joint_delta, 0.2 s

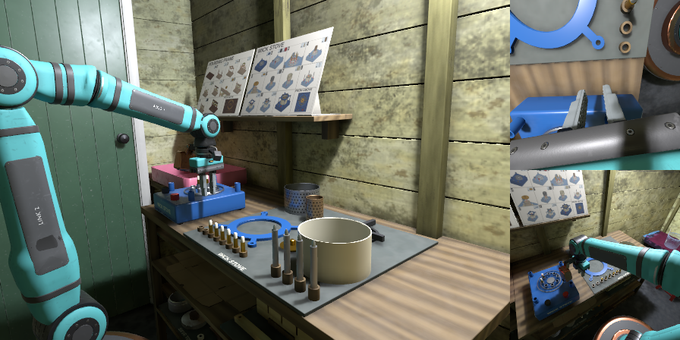R joints -13 -11 119 0 71 -88, 520 109 119, 0 0 -100, -98 -19 0, 25. Camera 25 -885 391, 56 81 -18, 82 -58 -4

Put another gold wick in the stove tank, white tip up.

R565467542499497540500
